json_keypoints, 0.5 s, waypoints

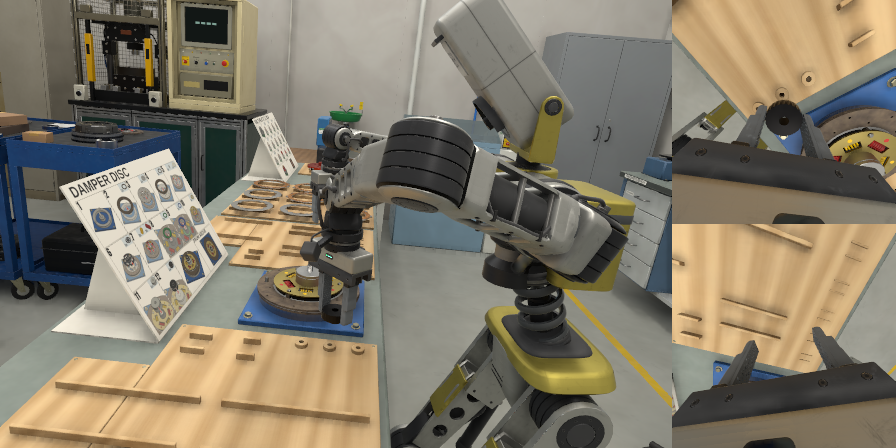R 365 -371 104, 0 0 -100, -91 -42 0, 77. L 361 78 68, 0 1 -100, 64 -77 -1, 47. Base. Camera 412 813 457, -5 -95 -30, -100 3 8
{"right": {"points": [364.4, -370.3, 224.0, 408.5, -350.5, 104.0, 320.7, -390.6, 104.0]}, "left": {"points": [361.8, 77.6, 187.7, 383.1, 52.6, 67.5, 339.7, 104.3, 68.0]}, "base": [0.0, 0.0, 0.000]}

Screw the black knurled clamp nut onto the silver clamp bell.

{"right": {"points": [364.6, -370.4, 223.8, 408.6, -351.0, 103.7, 320.7, -391.0, 103.9]}, "left": {"points": [397.7, -48.4, 225.3, 419.8, -69.0, 105.2, 375.2, -26.7, 105.4]}}
